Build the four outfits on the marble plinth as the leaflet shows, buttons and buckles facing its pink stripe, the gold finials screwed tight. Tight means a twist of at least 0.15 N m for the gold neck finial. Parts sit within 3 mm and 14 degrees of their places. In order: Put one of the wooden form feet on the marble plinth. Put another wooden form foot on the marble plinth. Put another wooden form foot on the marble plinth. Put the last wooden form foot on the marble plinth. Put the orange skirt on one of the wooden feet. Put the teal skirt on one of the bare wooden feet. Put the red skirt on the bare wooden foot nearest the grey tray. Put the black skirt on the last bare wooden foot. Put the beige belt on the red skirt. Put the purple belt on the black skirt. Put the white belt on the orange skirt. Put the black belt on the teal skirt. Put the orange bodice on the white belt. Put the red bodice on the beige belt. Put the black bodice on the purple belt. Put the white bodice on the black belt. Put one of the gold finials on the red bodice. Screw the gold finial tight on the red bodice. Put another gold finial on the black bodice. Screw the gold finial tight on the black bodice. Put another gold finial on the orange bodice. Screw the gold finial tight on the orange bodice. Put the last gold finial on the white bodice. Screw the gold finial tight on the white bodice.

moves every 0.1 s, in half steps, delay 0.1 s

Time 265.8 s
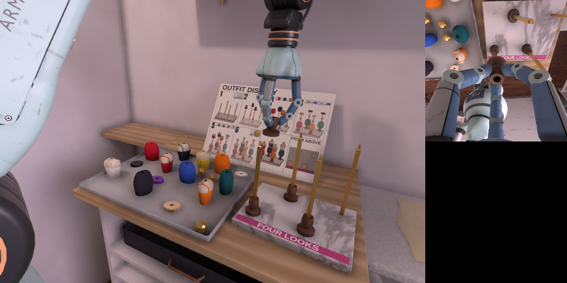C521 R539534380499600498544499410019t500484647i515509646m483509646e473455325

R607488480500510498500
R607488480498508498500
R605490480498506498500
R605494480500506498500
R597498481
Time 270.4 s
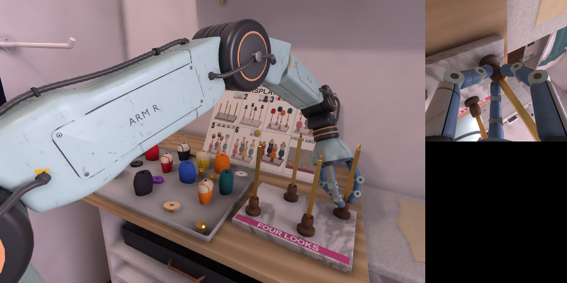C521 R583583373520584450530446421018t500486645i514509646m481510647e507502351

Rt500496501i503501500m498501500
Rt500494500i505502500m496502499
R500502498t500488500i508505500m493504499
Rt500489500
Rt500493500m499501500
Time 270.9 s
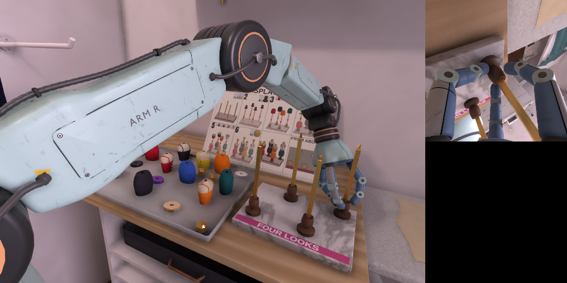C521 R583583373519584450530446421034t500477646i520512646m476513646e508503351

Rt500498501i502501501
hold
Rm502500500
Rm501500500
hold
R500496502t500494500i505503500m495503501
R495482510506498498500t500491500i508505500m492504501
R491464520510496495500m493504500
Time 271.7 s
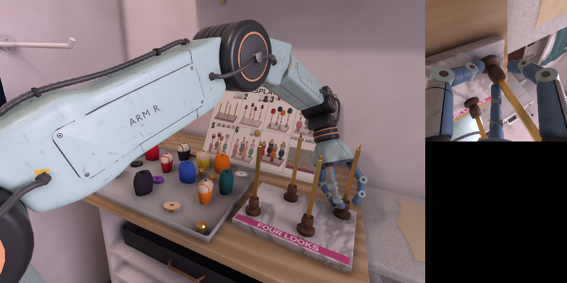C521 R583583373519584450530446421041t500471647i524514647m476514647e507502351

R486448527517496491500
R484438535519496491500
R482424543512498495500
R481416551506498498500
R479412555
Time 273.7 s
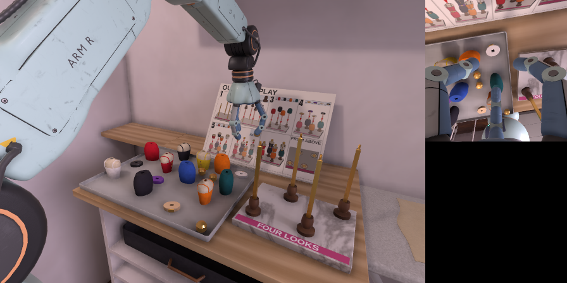C521 R525558424511599506540501409057t500464647i532518647m469518647e475470349

R448552527495498512500
R463544520485500513500
R481538513487500509500
R492532506492500506500
R498518502
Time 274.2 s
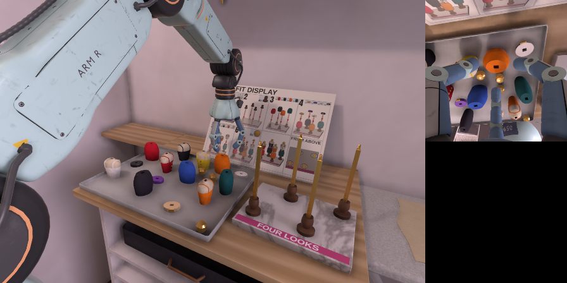C521 R512571430501600502541501409057t500464647i532518647m469518647e474477356

R500506500
hold
hold
R500516498500498502500
R500532498500496502500t500501500i499499500
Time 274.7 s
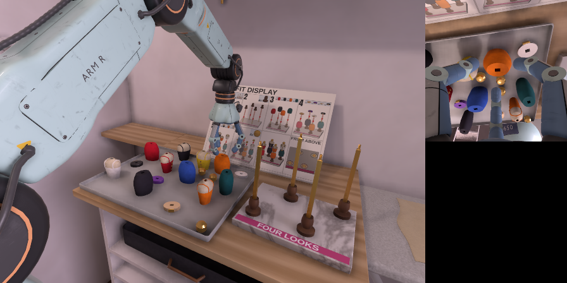C521 R512574430500600500541500409057t500464647i532518647m469518647e475479358

R502534500t500505499i494497499m505497499
R502524500t500503500i498498500m502499500
R500512500t500505499i495497499m505497499
Rt500499500i501500500m500500501
Rt500499500
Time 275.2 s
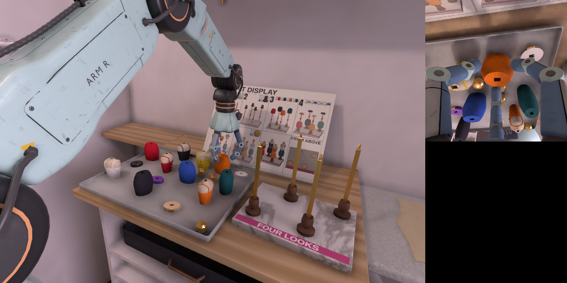C521 R512580430499600500543500410048t500468646i527516646m472516646e476481359

R500500500t500504500i496498500m503498500
Rt500504500i496498500m505497500
Rt500504500i496498500
Rt500504500i496498500m504498500
Rt500504500i496498500m505497500
Rt500504500i496498500
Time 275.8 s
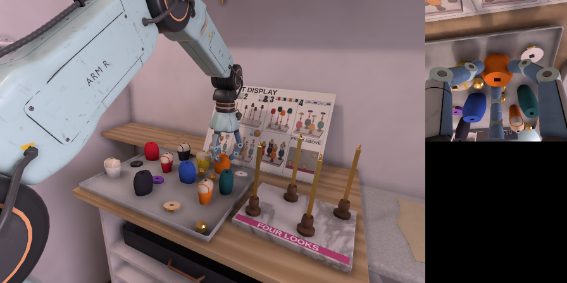C521 R512580430499600500543500410039t500472646i524514646m476514647e476481359

Rt500504500i501500500m501500500
Rt500504500i501500500
Rt500502499i495498498m505497498
Rt500505498i489494496m511493496
Rt500508496i484491493m516490493
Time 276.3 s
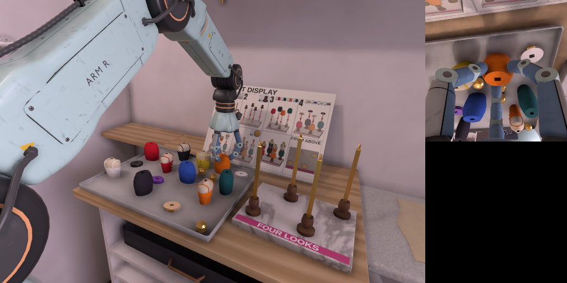C521 R512580430499600500543500410035t500477647i523513647m478513647e476481359

Rt500510496
Ri486494494
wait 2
R500482498t500509496
R504460492
R515440475
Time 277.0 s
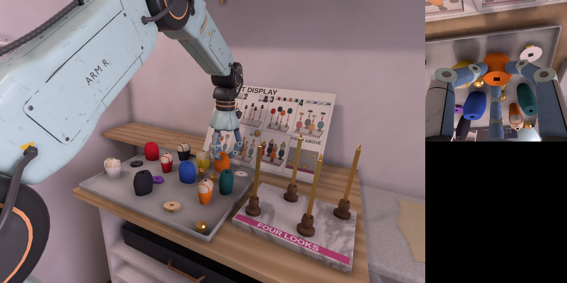C521 R512578430499600500543500410031t500477646i521512646m479511647e476481359

R527430453500498500500
R536430438
R540432432
R542436428498498500500
R542440424
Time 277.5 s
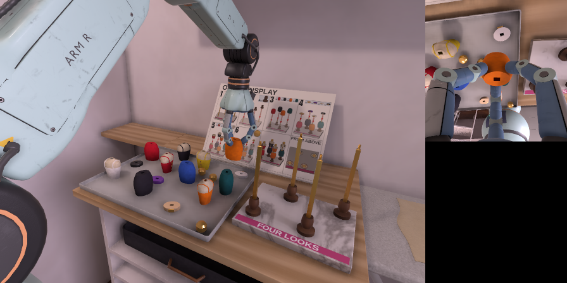C521 R521559415500600501544501410031t500477646i521512646m479511647e475469347

R544444424498498500500
R544446424
R546446422i485495494m516493493
R546448422498498500500
R547450420
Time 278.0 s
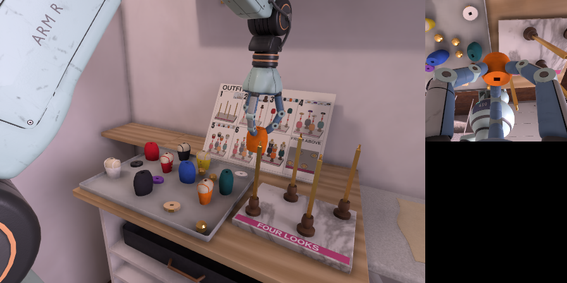C521 R533544394500600500545500411031t500477646i521512646m479512647e475460334

R547452420500498500500
R547452418500498500500
R547454418498498500500
R549458421498498500500
R549462421
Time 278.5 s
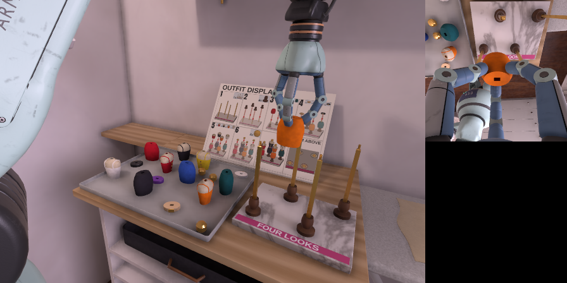C521 R546531372500600501547501412031t500477646i521512646m479512647e476455322

R542472430
R533484444
R520504465
R507518486
R500516498
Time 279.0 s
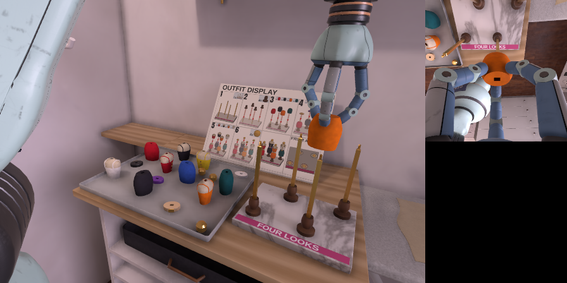C521 R555527357500600500547500412031t500477646i521512646m479512647e478454317

hold
hold
hold
R502502502498498500500
R504506502496498500500
R504508502
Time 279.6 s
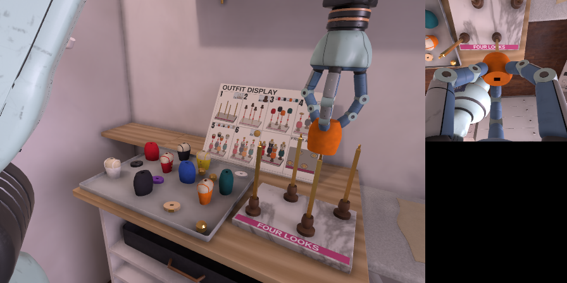C521 R555528357500600499548499412031t500477646i521512646m479512647e479454317

R502510502
R500510500
R500510500
R500512500
R500512500
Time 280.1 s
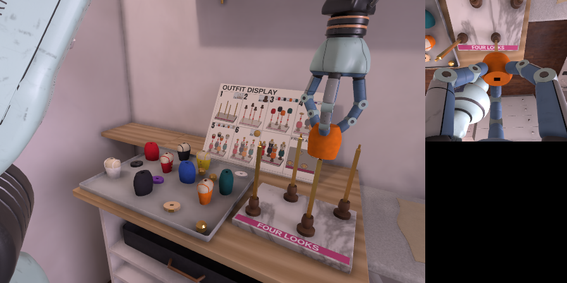C521 R556531357500600498548498412031t500477646i521512646m479512647e479454318

R500510500
R500510500
R500508500
R500504500
hold
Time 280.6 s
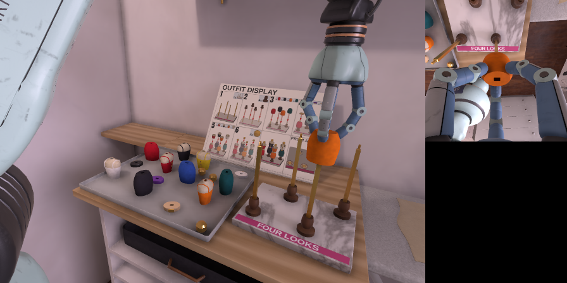C521 R556534357500600498548498412031t500477646i521512646m479512647e480455318

hold
R500520500
R500544500
R500564500t500508497i484496494m516493493
R500576500
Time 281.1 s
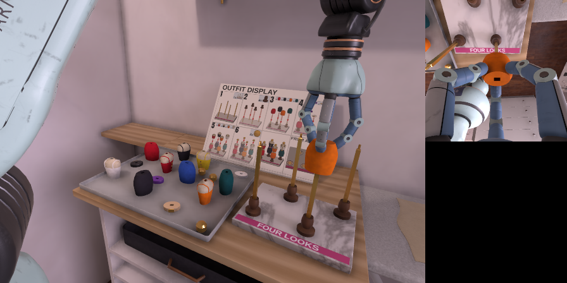C521 R556541357500600498548498412031t500478646i521512646m479512647e481455319

R500582502
R500578502
R500568500
R500560500
R500544500
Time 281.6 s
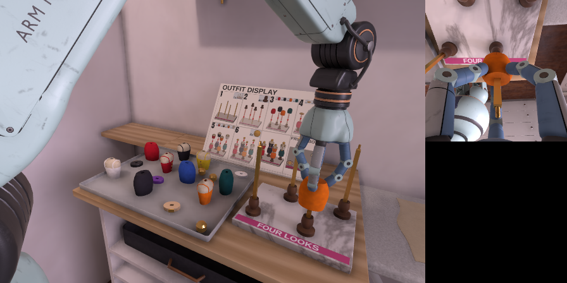C521 R556561357500600498548498412031t500478646i520513646m478512647e486459322

R500530500t500506498i489495496m513495495
Rt500502500i496498499m505498499
R500504500t500499500i501501500m499500500
Rt500497500i503502500m497502500
Rt500495500i504503500m496502500
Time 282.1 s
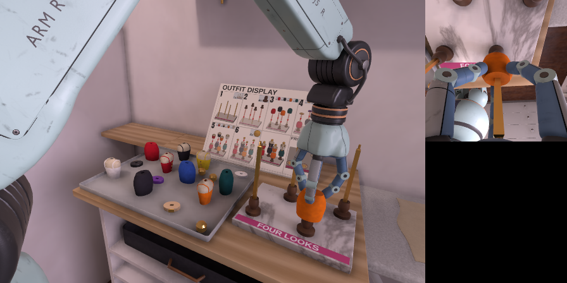C521 R556567357500600498548498412034t500477646i522514647m477513647e488461324

Rt500492500i506503500m495504499
Rt500494500i504502500m496503499
Ri503500500m498502499
hold
hold
R494480506t500495500i504502500m496502500
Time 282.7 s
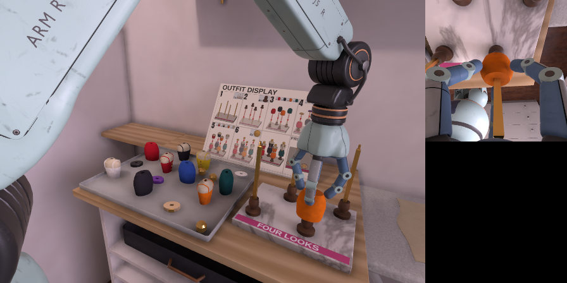C521 R556567357500600498548498412048t500469646i527516647m472516646e488461324

R487458513500496500500
R474438527500490500500
R462428540500484500500
R451428551500478500500
R447434555500472502500
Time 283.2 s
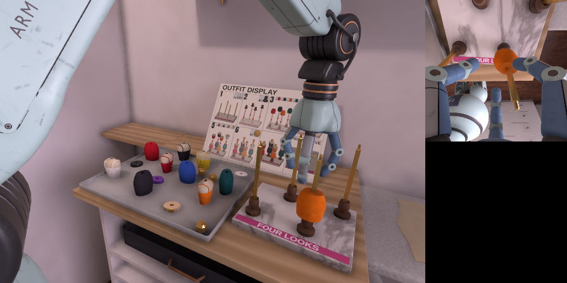C521 R550554363501600498554498416056t500464646i531518647m468518646e481457323

R445442559500468502500
R440448563502468502500
R434460566502468502500
R432474570502468502500
R434498570502468502500
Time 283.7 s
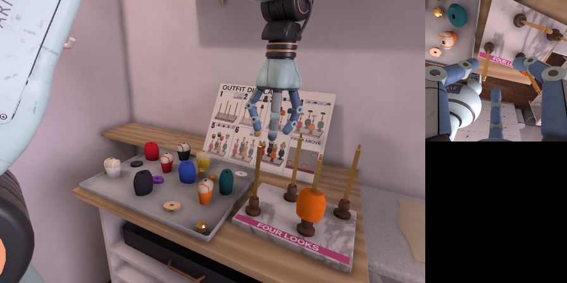C521 R534539379501600499576499435057t500464646i531518647m468518646e471453324

R436522569502468502500
R445550559502470502500
R453572549502470500500
R466586534502470500500
R477594525502472502500
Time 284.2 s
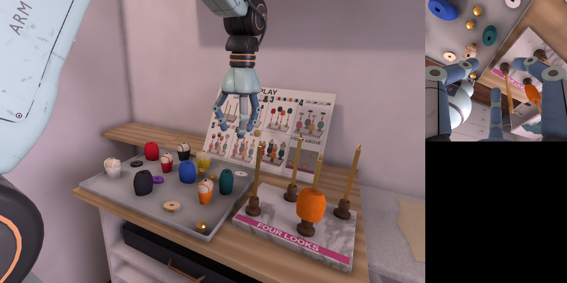C521 R518548397500600499592499460057t500464646i531518647m468518646e468456331

R487594515502480502500
R494586508502488500500
R496564502
R498542500
R500520500
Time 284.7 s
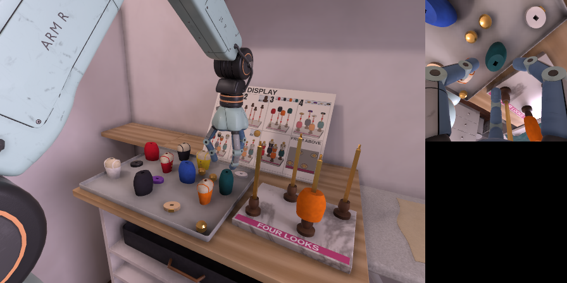C521 R514571401500600500597500476057t500464646i531518647m468518646e472462340

hold
R500500500
hold
R500502500
R500516500500498500500
R500530498498498500500t500503500i498499500m503499500
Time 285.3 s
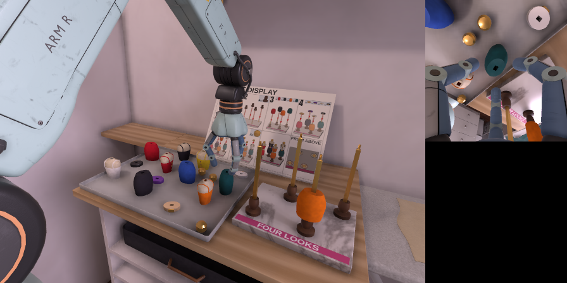C521 R514574401500600500597500475057t500464646i531518647m468518646e472463340

R502530500i495497499m504498499
R502524500i498499500m502499500
R500514500t500503500i495497499m504498499
Rt500499500i500501500m499500500
Rt500499501i501501501m500500501
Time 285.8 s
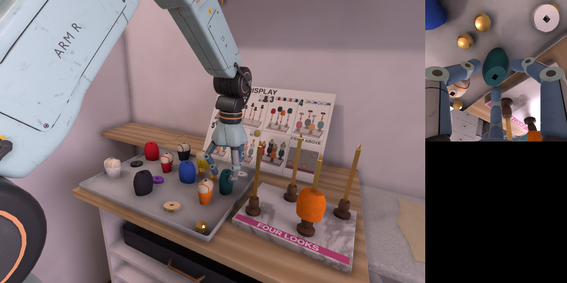C521 R514580400500600499597500476050t500467646i528516646m471517646e474465343

Rt500504501i497498501m503498501
Rt500504500
Rt500505500i495497500m504498500
Rt500506500i495497500m505497500
Ri495497500
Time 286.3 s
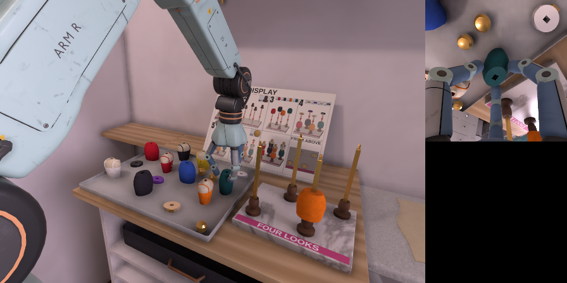C521 R514580400500600500597500476041t500471647i524514647m475514647e474465343

Rt500505500i495497500m504497500
Rt500502499i497499499m502499499
Rt500505498i492496496m507496497
Rt500510496i487493494m512493495
Rt500512496i486491493m514492494
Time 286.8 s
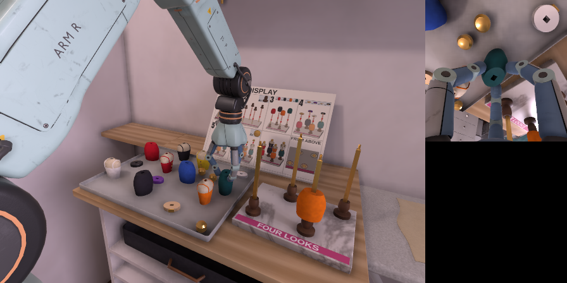C521 R514580400500600500597500476034t500475647i520512647m478513646e474465343

Rt500511495
hold
hold
R500478500
R502452498500498500500
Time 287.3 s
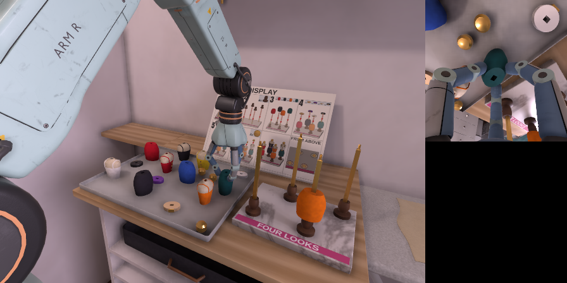C521 R514580400500600499597500476032t500476646i520512647m479513646e474465343

R508426494500492500500
R516410493500484500500
R525410489500476500500
R533416488500470500500
R537424486498466500500
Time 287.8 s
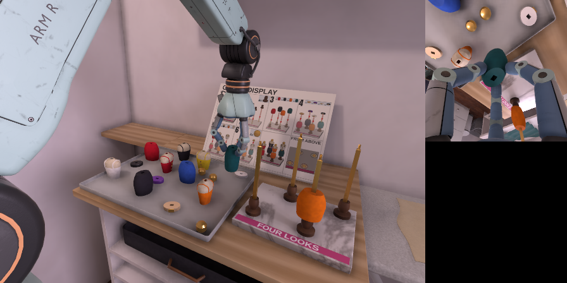C521 R518558399500600500600500491032t500476646i520512647m479513646e471459336

R541432484498464500500
R545438482500464500500
R549442479500466500500i488490494m513492494
R553446477498466500500
R557450477498466500500
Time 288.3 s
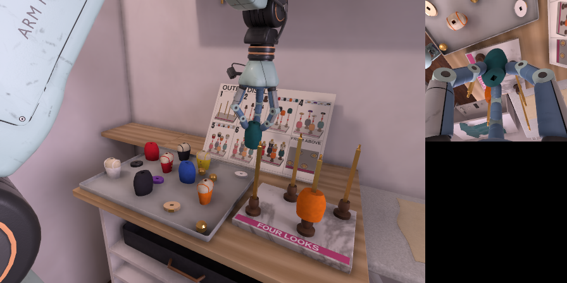C521 R531540393501600500597499524032t500476646i520511647m479512646e472457331

R559454477498464500500
R561456475500464500500
R564462474500466500500
R566464474498466500500t500511496m511491494
R568468474498466500500
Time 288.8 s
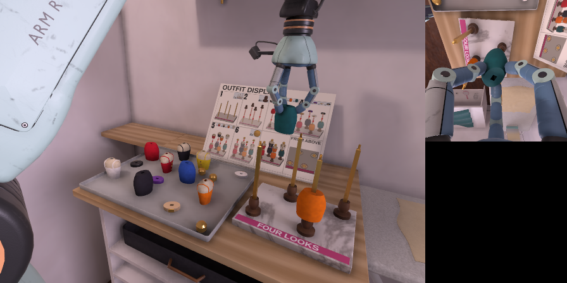C521 R548528386501600500584500555032t500476646i520511647m479512646e480460330

R570474472500464500500
R570478472500466500500
R574482470500466500500
R582490469500468500500
R588498465500470498500
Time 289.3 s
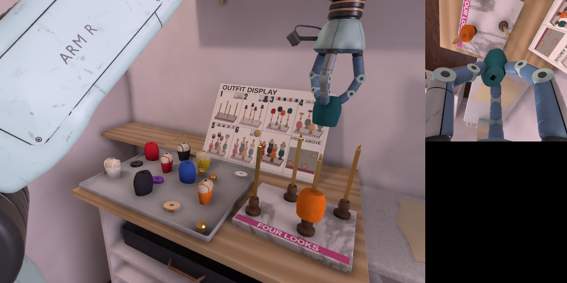C521 R567521378500600500561500579032t500475646i520511646m479512646e493468331

R578512468500480498500
R557524477498490500500
R531532488498496500500
R510532497
R500518500
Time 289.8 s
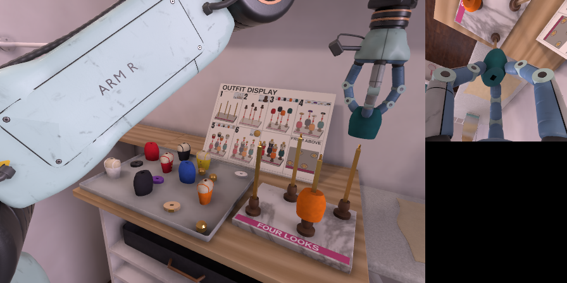C521 R583527372500600499550501586032t500475646i520511646m479512646e508481331

hold
R500500500
hold
hold
R504500500
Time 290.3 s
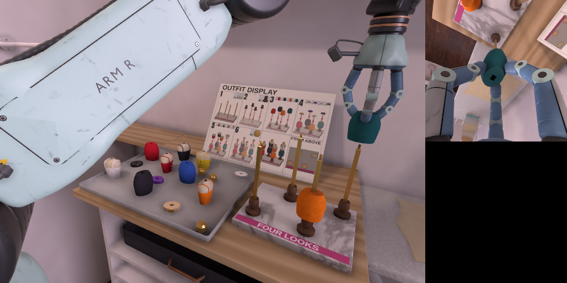C521 R583528372501600499550500586032t500475646i520511646m479512646e507480331

R506500498
R506504498500502502500
R502508500
R500510500500500500500
R500508500
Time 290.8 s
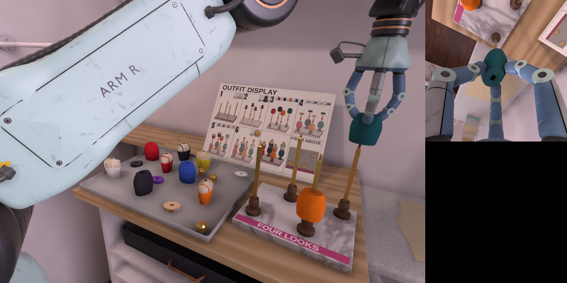C521 R584529372500600499551501586032t500475646i520511646m479512646e509482331

R500508500
R500510500
R500510500
R500510500
R500508500
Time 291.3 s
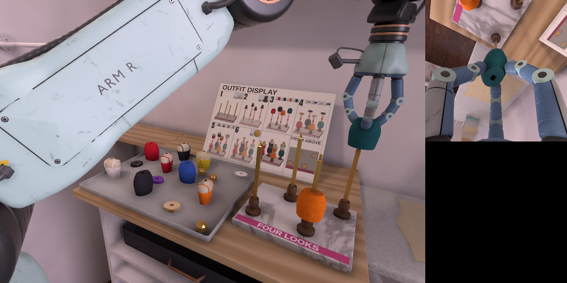C521 R584532372500600499551501586032t500475646i520511646m479512646e508481331

R500508500
R500510500
R500508500
R500500500i489490494m511491495
hold
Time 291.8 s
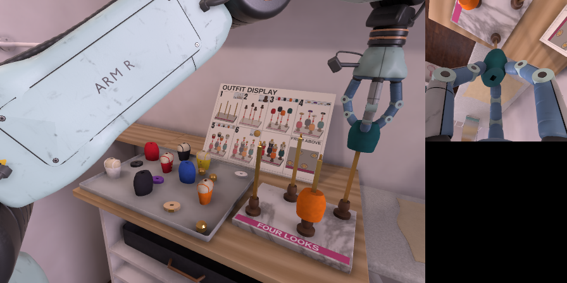C521 R584533372501600499551500586032t500475646i520511646m479512646e507480331

hold
hold
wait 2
R500498502
R500496502
hold
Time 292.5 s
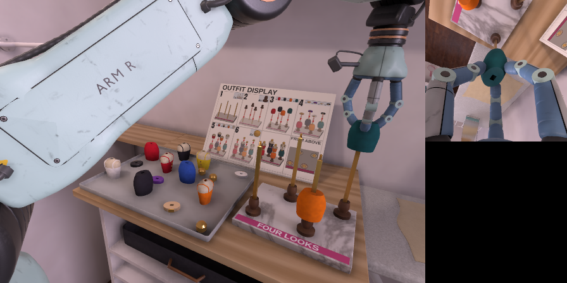C521 R584533372500600499551501586032t500475646i520510646m479511646e507480331

R498498500500500502500
hold
hold
hold
R500502500
R500506500
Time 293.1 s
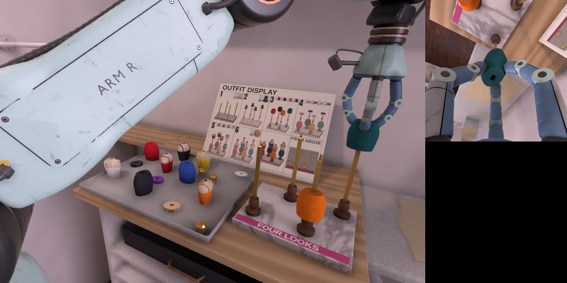C521 R583533372500600499551501586032t500475646i520510646m479511646e508481331

R500508500
R500508500
R500506500
hold
hold
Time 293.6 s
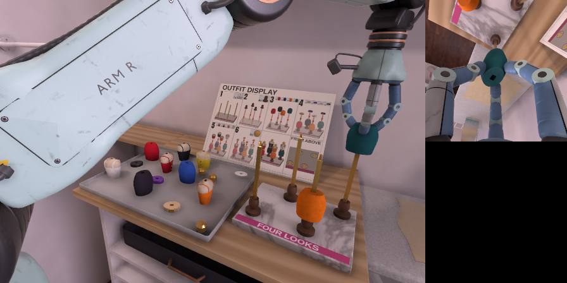C521 R583535372500600499551501586032t500475646i520510646m479511646e508481331

hold
R500520500
R500544500
R500564500
R500574500
R500580500
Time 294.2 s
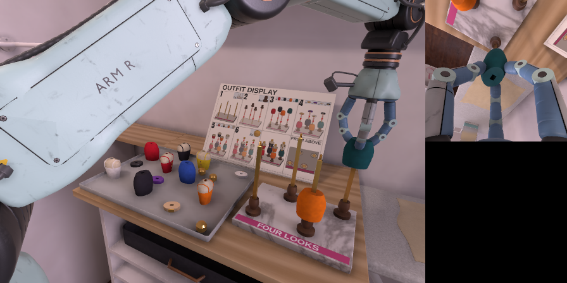C521 R583545372499600499551501586032t500475646i520510646m479511646e507480331

R500580502
R500572502
R500560500
R500544500t500513495i490492495m510491495
R500528500t500510496i492494496m507493496
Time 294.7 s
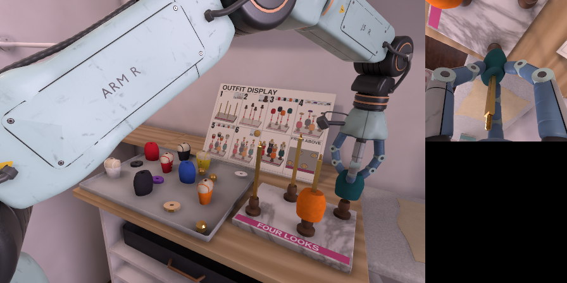C521 R583564372499600499551501586032t500474647i520510646m479511646e508483332

R500514500t500503499i497498499m503498499
Rt500499500i501500500m499501500
Rt500497500i503501500m497502500
Rt500495500i504502500m496502500
Rt500494500i508505500m494504500
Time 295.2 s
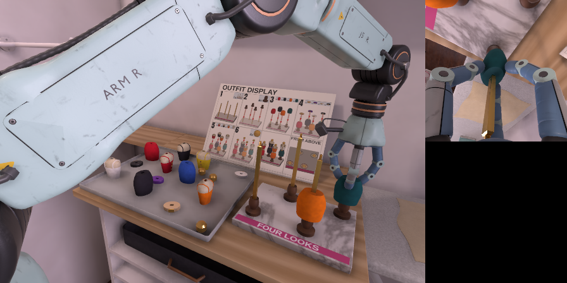C521 R583567372500600499551501586037t500472647i522511647m477512646e509483333

Rt500497500i506505500m496503500
Ri503503500
hold
hold
R500478500t500496500i504503500m496503501
R500452502
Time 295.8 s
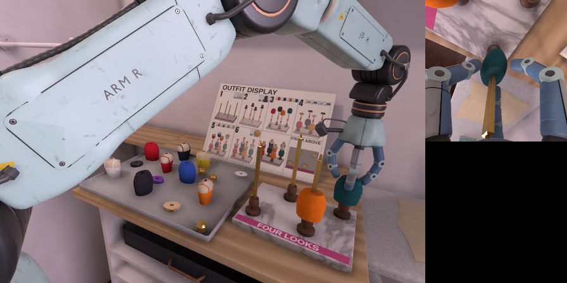C521 R583567372500600499551501586048t500468647i528516647m472515646e509483333

R500426500
R500412500m499501500
R496418504
R485436509
R460452526
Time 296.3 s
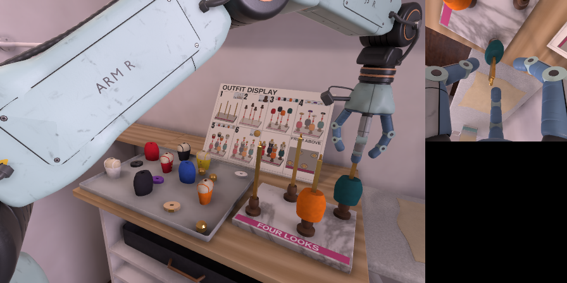C521 R583548373500600499551501586057t500464647i532518647m468518647e507480331

R434466540
R417480549500498500500
R409490553500496500500
R409500553500496500500
R411506553500494502500
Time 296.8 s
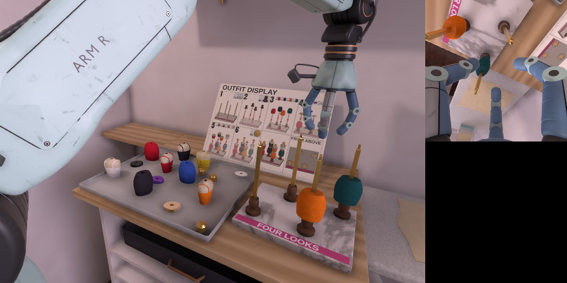C521 R565540383500600499550501587057t500464647i532518647m468518647e494470334

R411508551500494502500
R411510553500494500500
R411512553502494500500
R411516553502494502500
R413518551500496502500
